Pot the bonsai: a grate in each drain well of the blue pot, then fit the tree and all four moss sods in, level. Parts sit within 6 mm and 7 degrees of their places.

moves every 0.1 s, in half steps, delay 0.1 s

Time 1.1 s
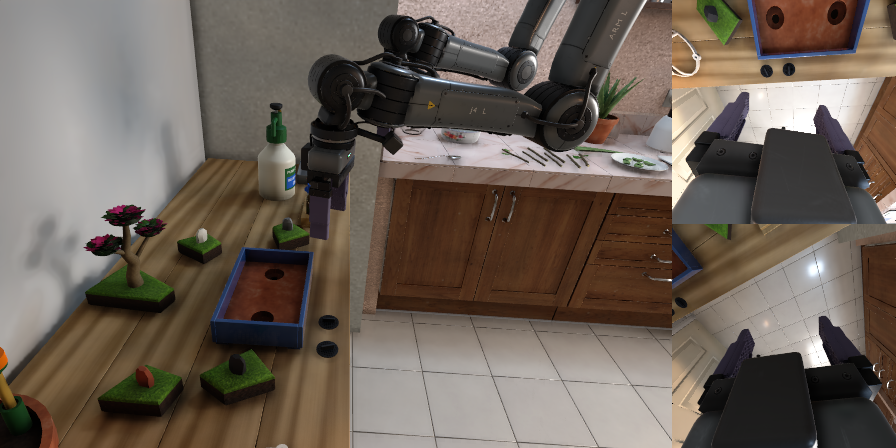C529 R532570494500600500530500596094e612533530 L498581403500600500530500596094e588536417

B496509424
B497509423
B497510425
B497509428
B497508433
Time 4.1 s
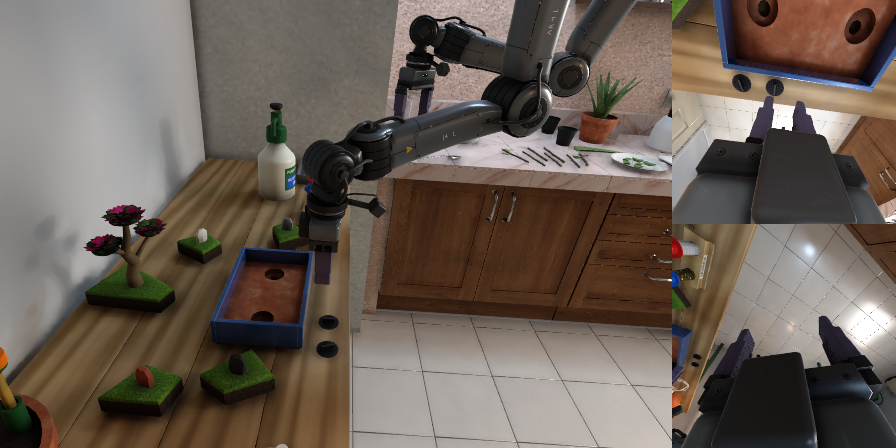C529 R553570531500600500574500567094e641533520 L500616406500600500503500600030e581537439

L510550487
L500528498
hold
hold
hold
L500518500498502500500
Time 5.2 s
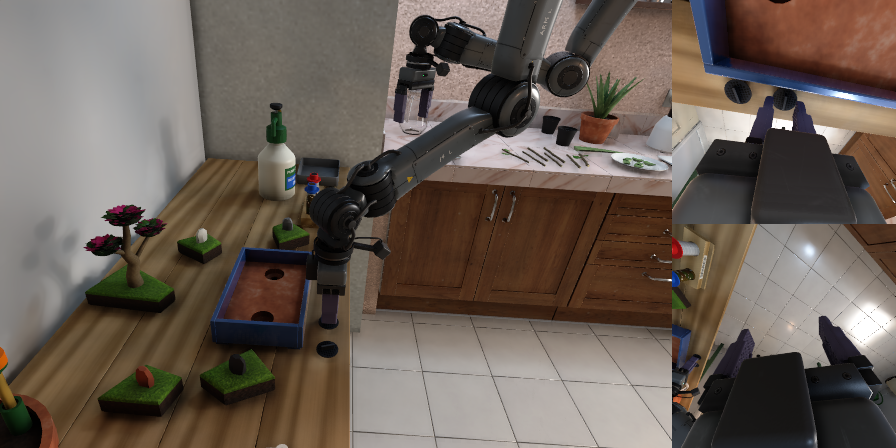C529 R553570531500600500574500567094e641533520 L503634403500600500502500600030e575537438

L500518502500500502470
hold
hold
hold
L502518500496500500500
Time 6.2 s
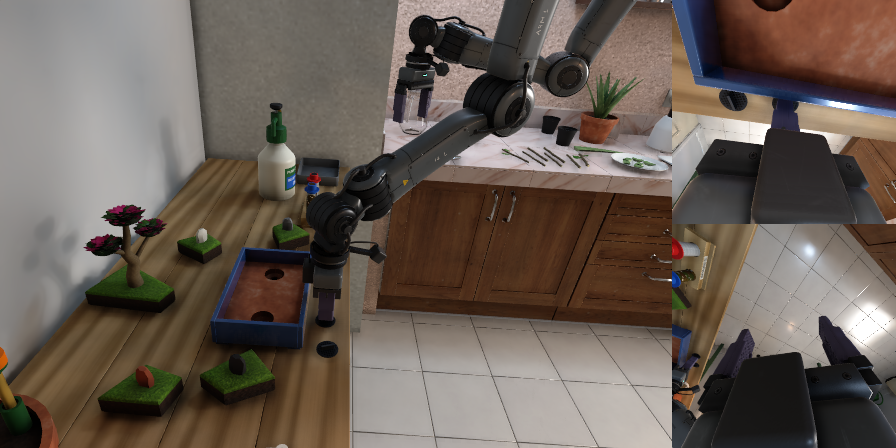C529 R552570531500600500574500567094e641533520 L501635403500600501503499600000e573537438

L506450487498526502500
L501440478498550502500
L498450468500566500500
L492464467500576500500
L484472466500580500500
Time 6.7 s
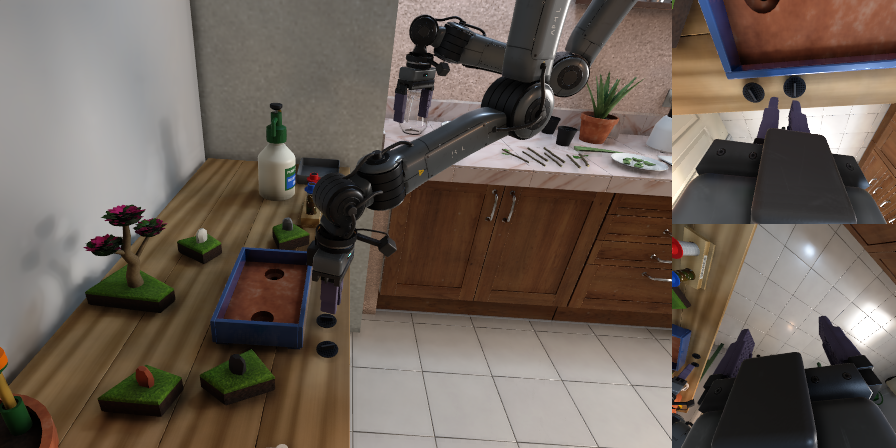C529 R553570531500600500574500567094e641533520 L503624398499600499535501594025e580537435

L482480466500582500500
L480486465500582500500e480498467
L484492466500578500500
L485508474500566500500
L489524478500550500500
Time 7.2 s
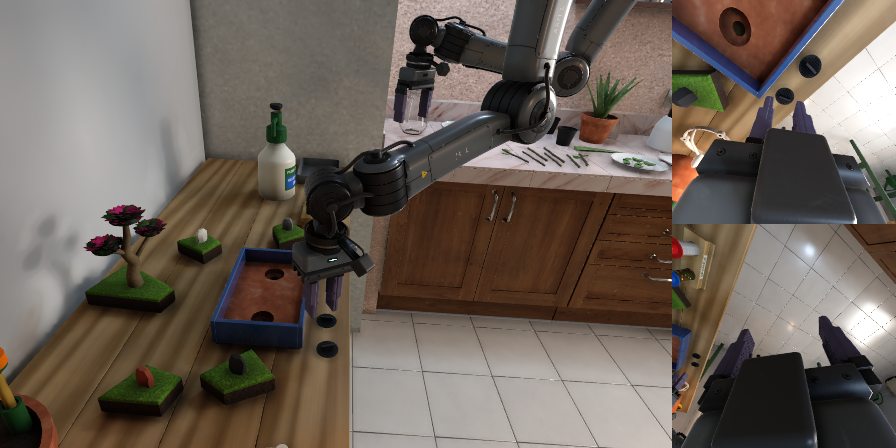C529 R553570531500600500574500567094e641533520 L498619389499600500591501542030e576537425

L493536489500528500500
L499540496
L500526500
L508524501500498500500
hold
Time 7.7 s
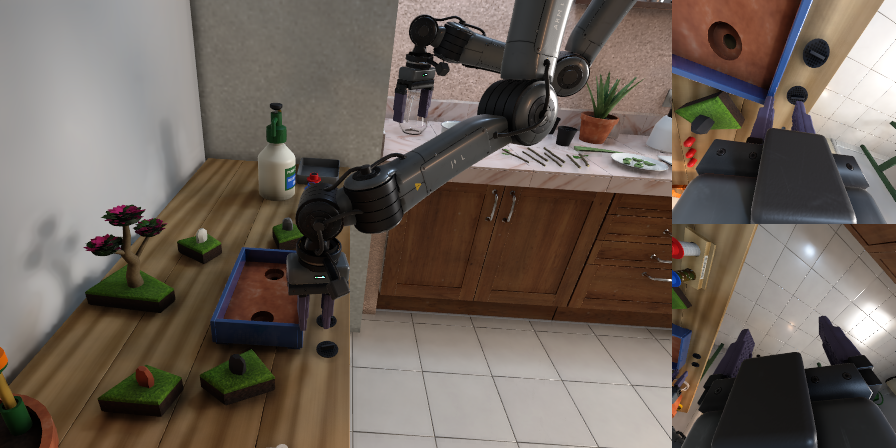C529 R553570531500600500574500567094e641533520 L496624386498600500598502518028e573536418

hold
L512518520500494496500
L518512536500486496500
L522492547500468496500
L522474547502448498500
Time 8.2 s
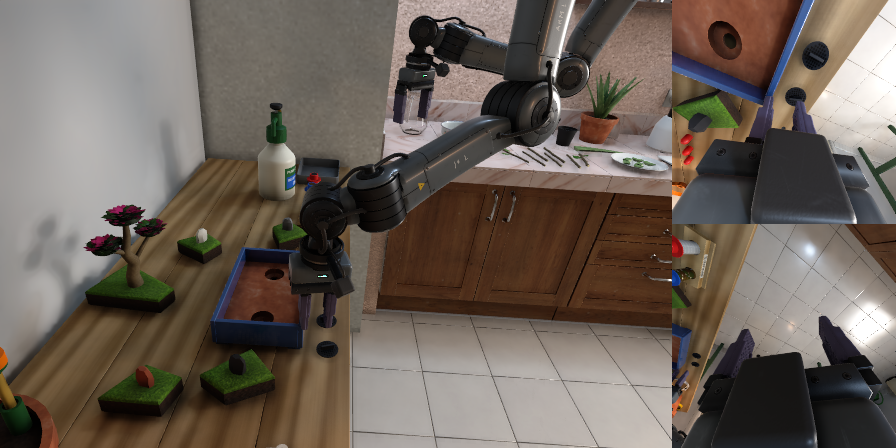C529 R552570530500600500574500567094e641533520 L497624387497600499597503523030e575536420

L510466532502432498500
L505476525502424498500
L504490529502420496500
L504498529502418496500
L503500527500420496500
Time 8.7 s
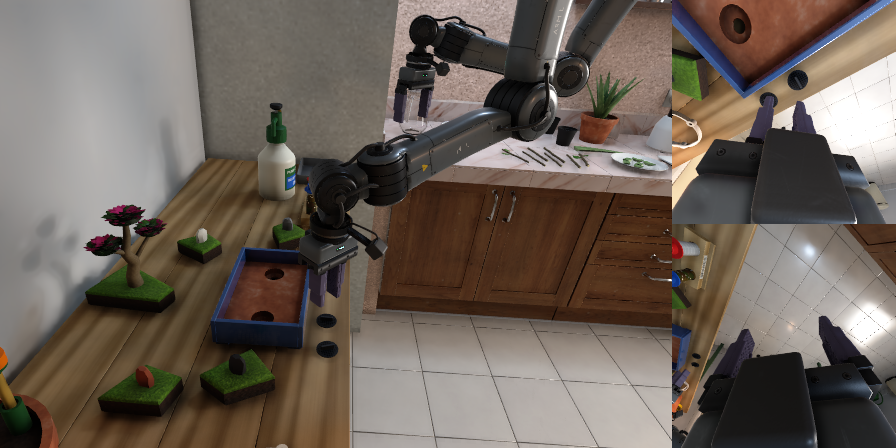C529 R553570531500600500574500567094e641533520 L501618398499600501565500576030e580537433

L505504523500424498500
L508518519500436498500
L508532517500454498500
L505538509500474500500
L504538502
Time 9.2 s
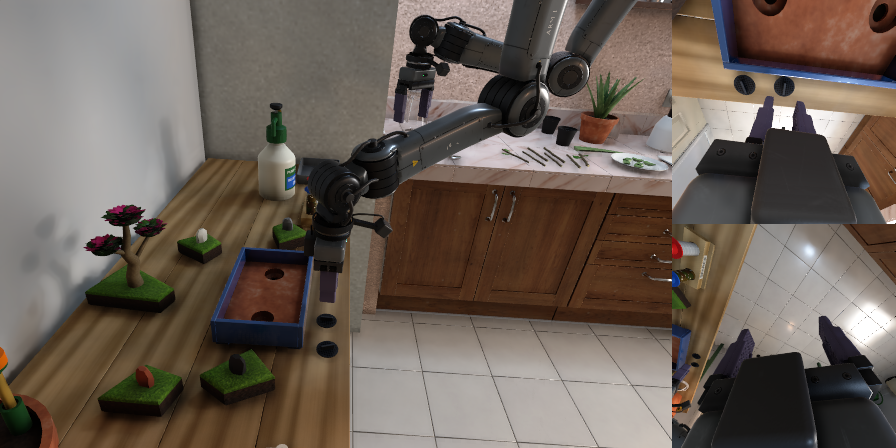C529 R553570531500600500574500567094e641533520 L502622404501600502505498600030e579537439

L500524500
hold
hold
hold
L500504498498500500500
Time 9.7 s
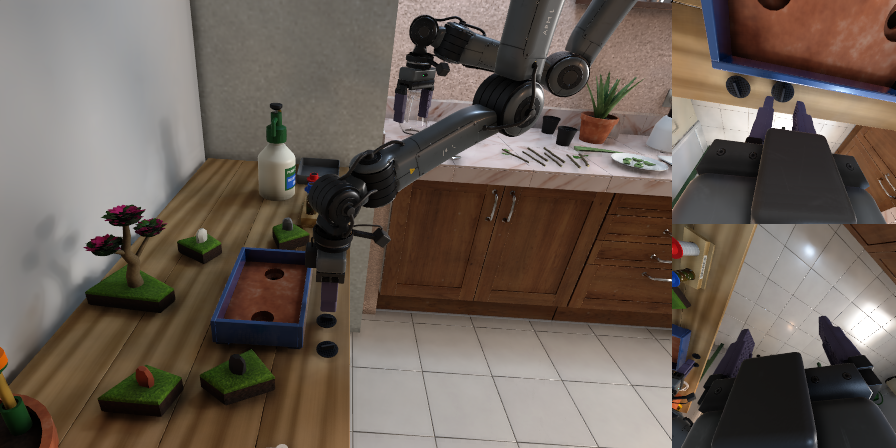C529 R553570531500600500574500567094e641533520 L502627404500600502502498600030e577537439

L500508498
L498516498498502500500
L496526498498502500500e486500498
L498532500e482500500
L498534502e482500498
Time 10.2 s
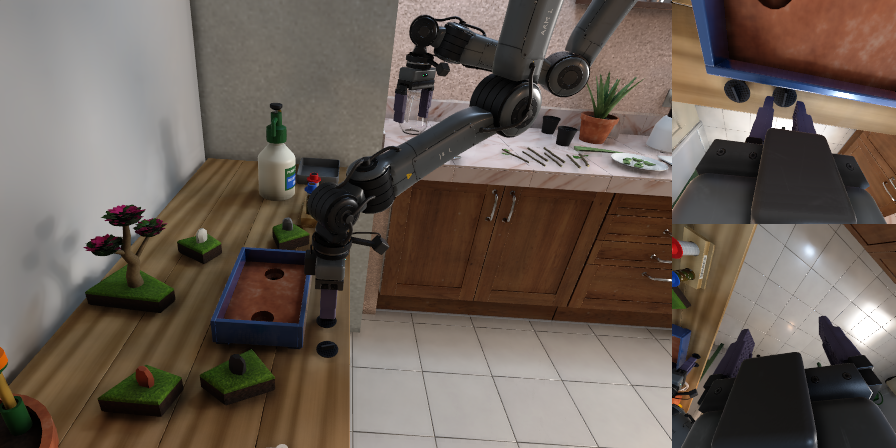C529 R553570531500600500574500567094e641533520 L502632404500600500502500600030e576537438

L500530500
L500522500
hold
L500502500
L502502500500500500470
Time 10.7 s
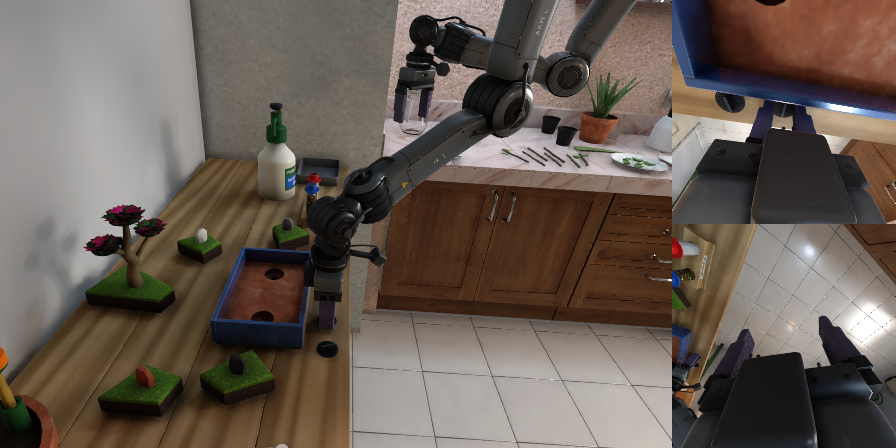C529 R553570531500600500574500567094e641533520 L502637404500600500502500600030e572537438

hold
hold
hold
hold
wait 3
L500480500
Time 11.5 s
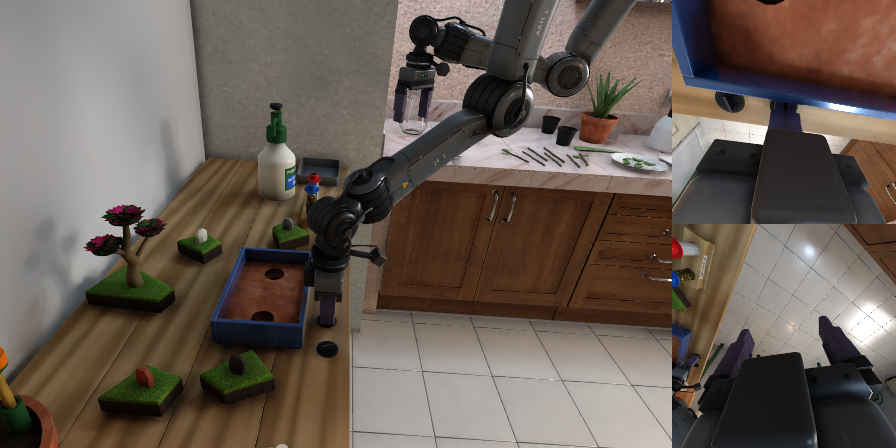C529 R553570531500600500574500567094e641533520 L502637404500600500502500600003e572537438

L502458498498496500500
L503442494500480500500
L503434492500464500500
L493440491500448500500
L483454490500436498500
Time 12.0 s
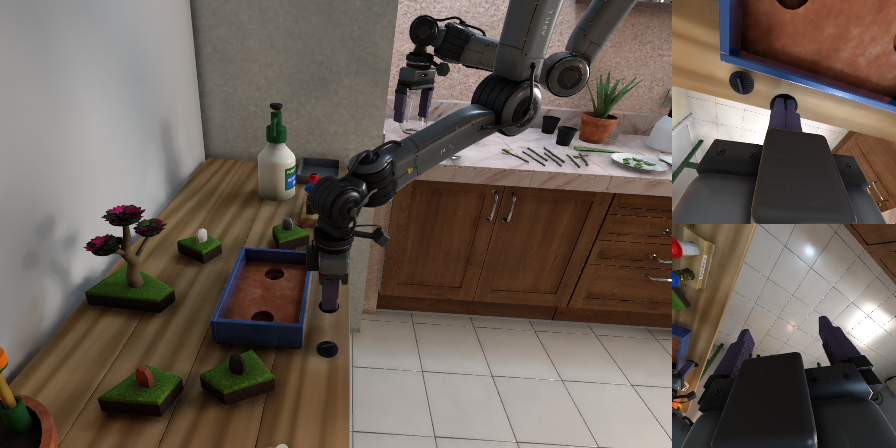C529 R553570531500600500574500567094e641533520 L503626403500600500488501599003e577537441

L467466488500432500500
L457476489500434500500
L449484490500436500500
L443490491500436500500
L441496491500436500500
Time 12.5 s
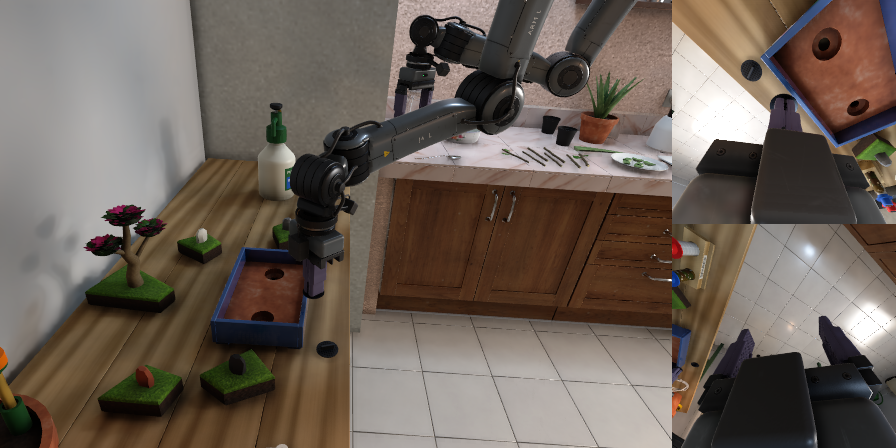C529 R553570531500600500574500567094e641533520 L493617400500600500432500573003e567537441

L443502491500436500500
L440506493500436500500
L442512493500440500500
L450526494498450500500
L464540496498462500500
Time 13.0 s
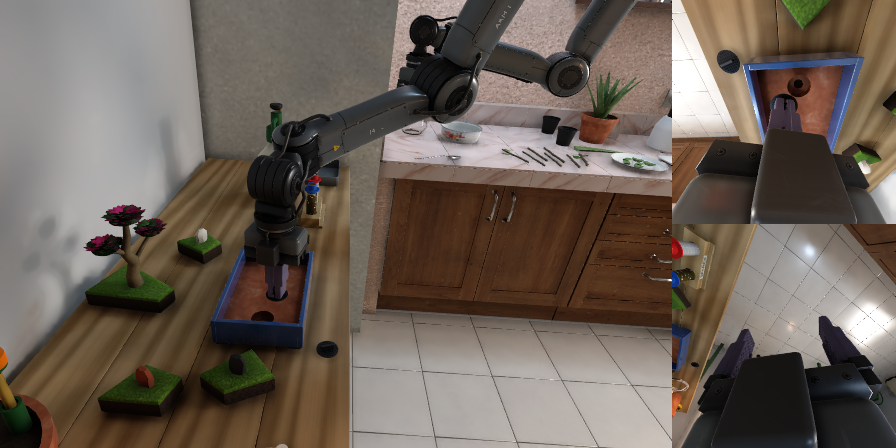C529 R553570531500600500574500567094e641533520 L477618397500600501402500521003e545532440

L482544498500480500500
L494538499
L500524500
hold
L500500502500500500500
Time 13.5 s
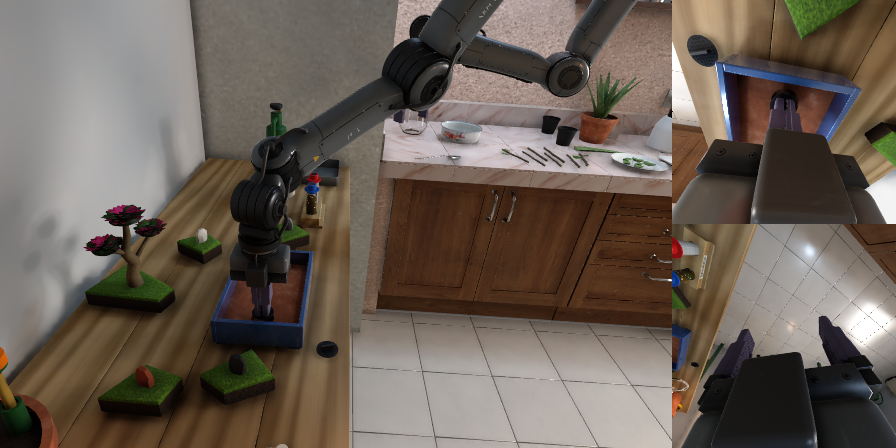C529 R553570531500600500574500567094e641533520 L472628397501600500400501503003e534527436

hold
hold
L500504500
L500508502500498502500
L500512500
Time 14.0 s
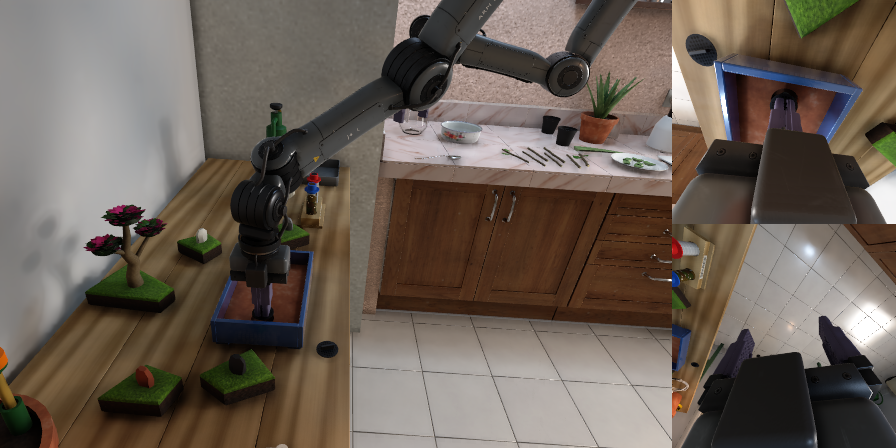C529 R553570531500600500574500567094e641533520 L472628397501600500400501503003e534527436

L500512500500500500500
L500510498
L498510500
L500512500
L500510500
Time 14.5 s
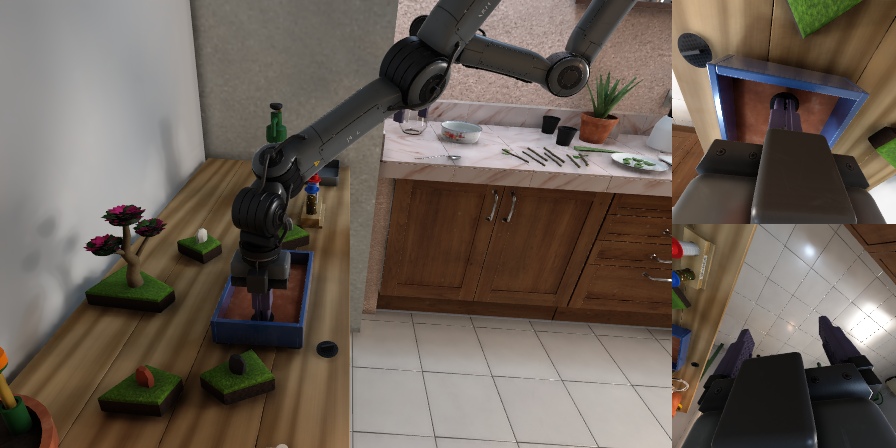C529 R553570531500600500574500567094e641533520 L472631397500600500400500502003e533526435

L500512500
L500512500
L500510500
L500506500
L500504500
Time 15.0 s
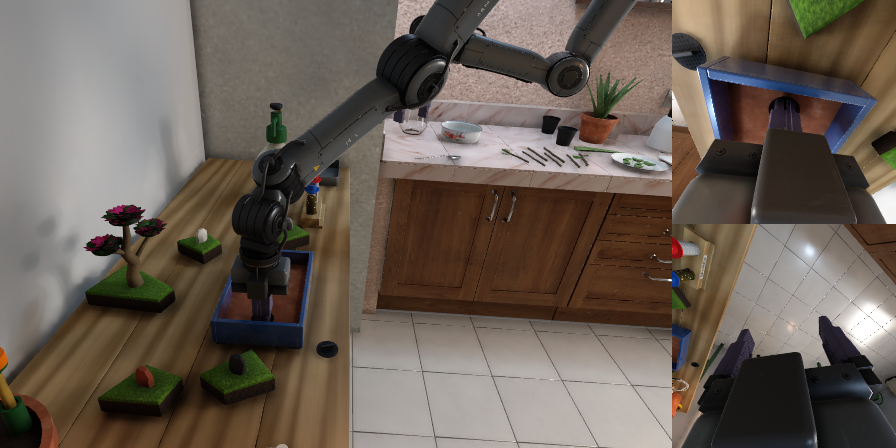C529 R553570531500600500574500567094e641533520 L472634397500600500400500502003e531525433

L500500500
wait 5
L500500500500500500510
L500500500500500500507
hold
hold
hold
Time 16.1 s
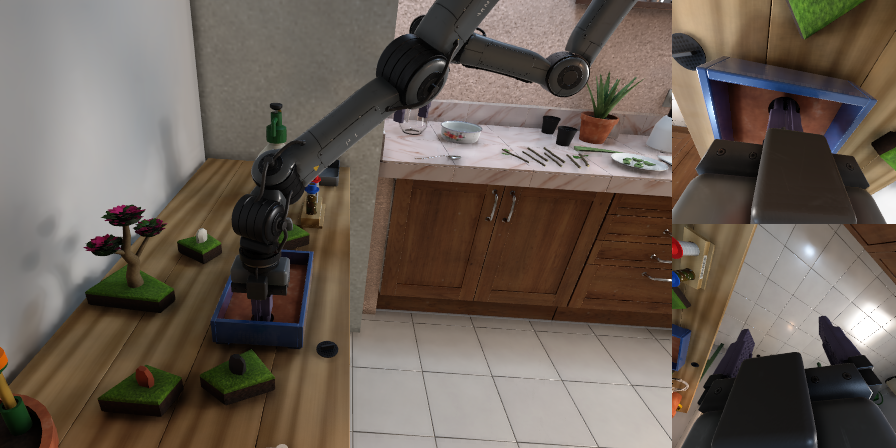C529 R553570531500600500574500567094e641533520 L472634397500600500400500502010e531525433

hold
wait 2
L502476500
L504452497500504500520
L519442494500522500500
L536442486500542500500
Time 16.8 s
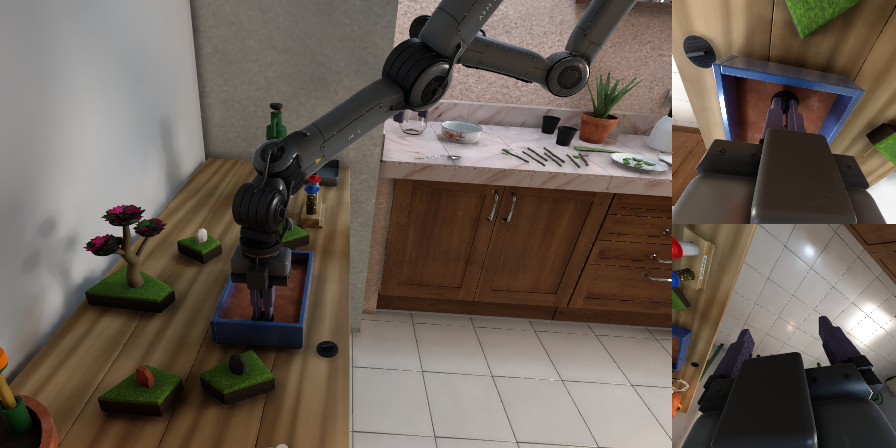C529 R553570531500600500574500567094e641533520 L473627396500600500400500506010e534527436

L553456482500560500500
L561468477500572500500
L565476476500576498500
L566482474500578498500
L566490474500578500500
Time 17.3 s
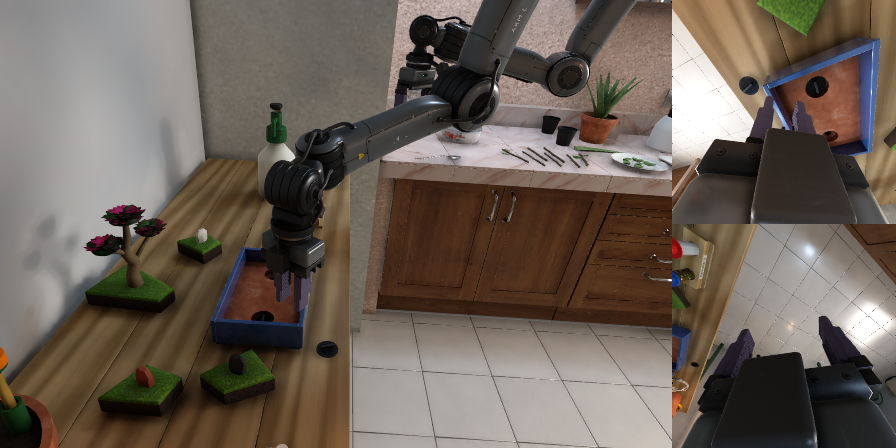C529 R553570531500600500574500567094e641533520 L488617391500600500422500562030e557535437

L565498476500574500500
L557512479500564500500
L540526483500550500500
L521538493500528500500
L508542497
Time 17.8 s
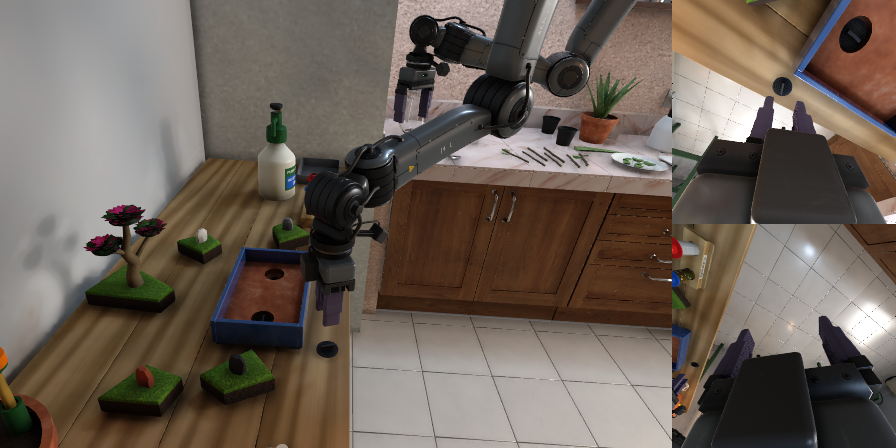C529 R553570531500600500574500567094e641533520 L502620386500600500470500595030e572537436

L502528500
L500508500500500500500
hold
hold
L500520498
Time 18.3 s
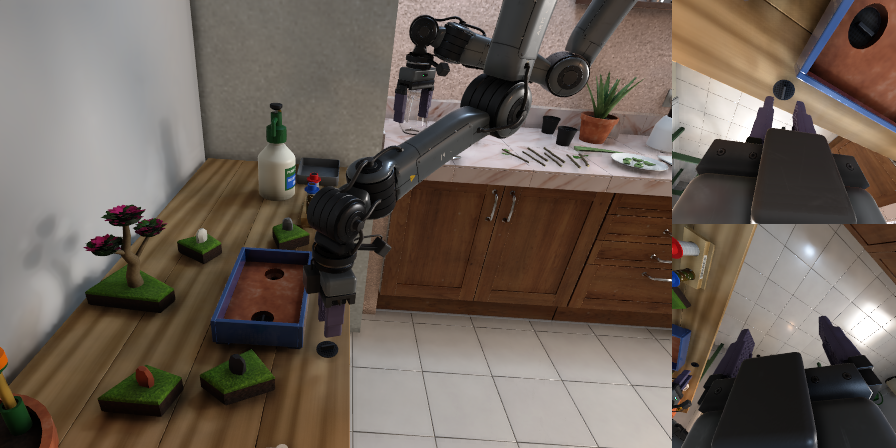C529 R553570531500600500574500567094e641533520 L503624385500600500472500596030e571537436

L498540498
L498548500
L498546500
L500538500
L500526500
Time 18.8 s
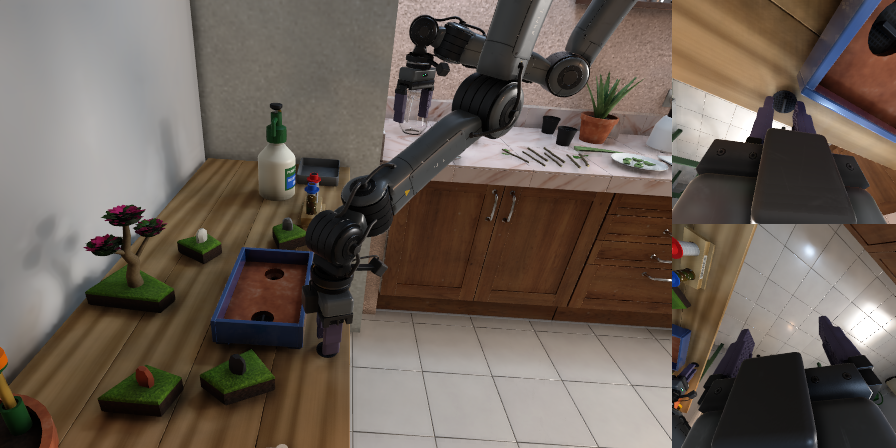C529 R553570531500600500574500567094e641533520 L503635385500600500471500596030e566537433

L502514500
hold
hold
L502504500500500500470
hold
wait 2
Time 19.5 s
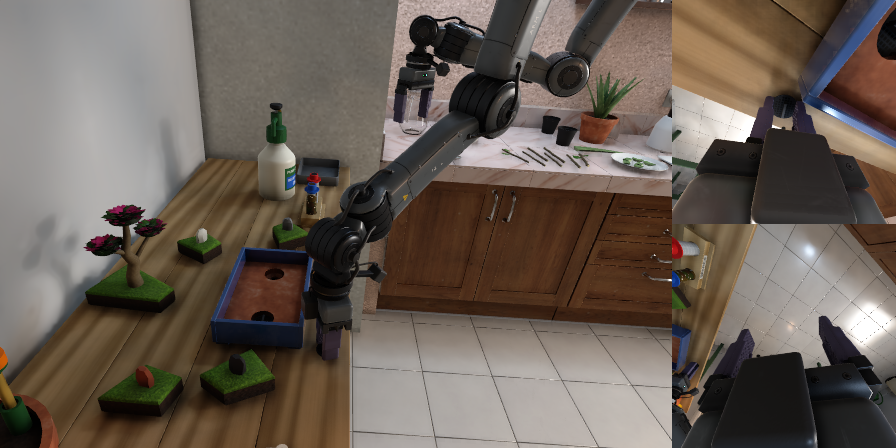C529 R553570531500600500574500567094e641533520 L502637385500600500471500596023e565537432

L502504502
hold
hold
hold
L502480502500502500500
L503456506500506500500
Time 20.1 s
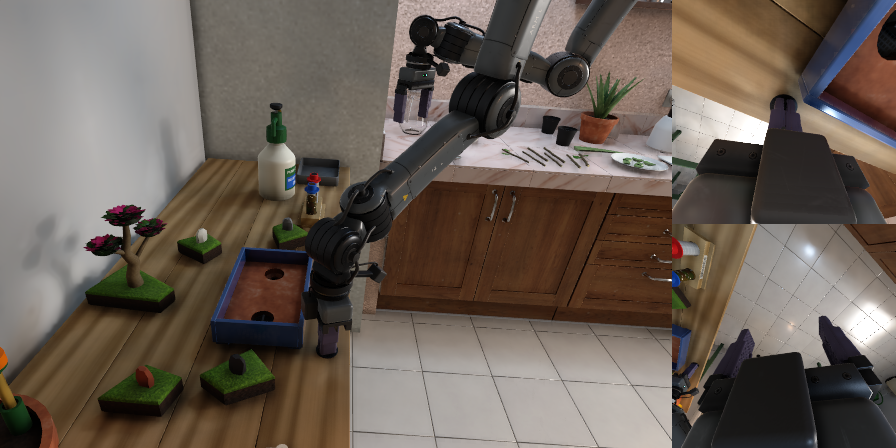C529 R553570531500600500574500567094e641533520 L502637385500600500472500596003e565537432

L500440516500524500500
L496436530500542500500
L493440541500556500500
L486450547500564500500
L478456550502568500500
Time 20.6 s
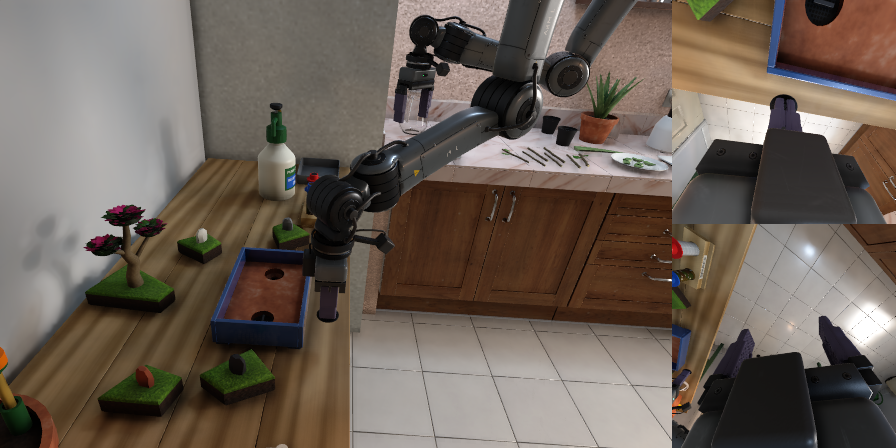C529 R553570531500600500574500567094e641533520 L501621392500600499506501600003e575537435

L470456549502568500500
L466458548500564500500
L464460548500564500500
L464460550500564498500
L461460552500562500500
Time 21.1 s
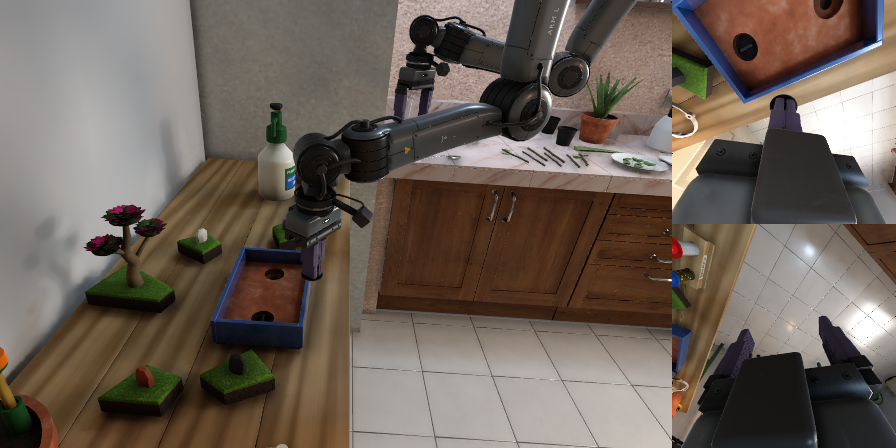C529 R553570531500600500574500567094e641533520 L493610406500600500565500576003e578537433

L461460552502562500500
L461460552502562500500
L459460551500562500500
L459460553500560500500
L459458553500554500500
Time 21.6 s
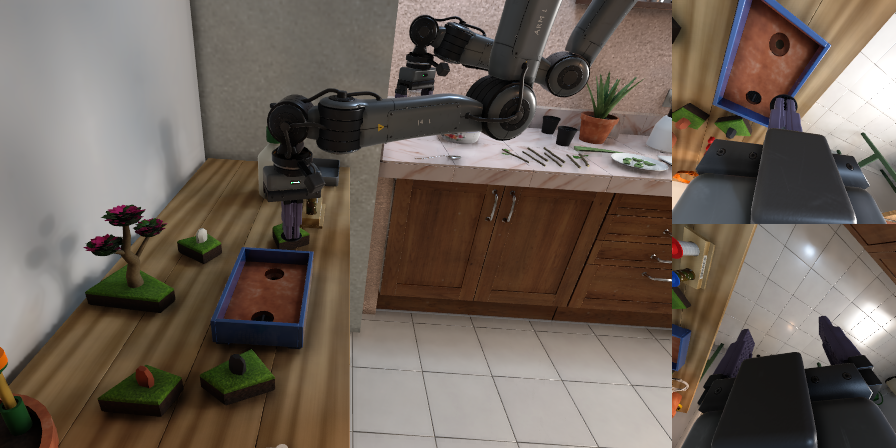C529 R553570531500600500574500567094e641533520 L482598420500600500597500526003e571537433

L461456554500544500500
L470460543500528498500
L480470532502512498500
L490484517
L497496506500500500500
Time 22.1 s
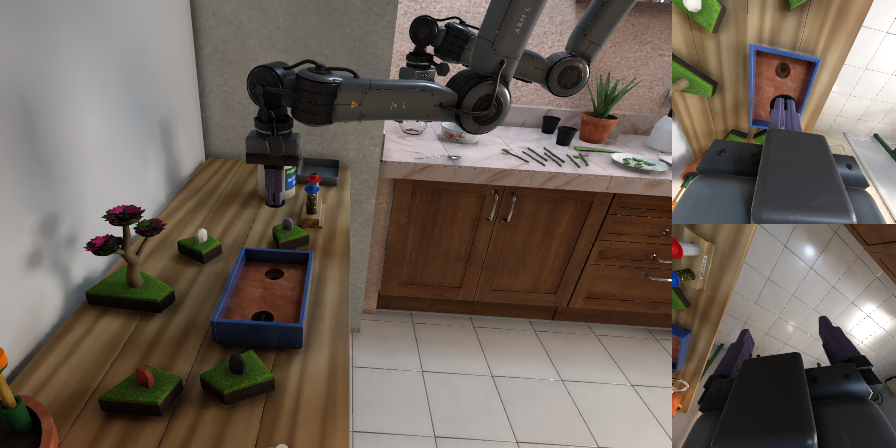C529 R553570531500600500574500567094e641533520 L473588432500600501600500497003e562536437

L500500500
hold
hold
R500506500e500506500 L500508500e504508497
R500518500e500518500 L500518500e504518497
R500530500e500532500 L502530498e502532500
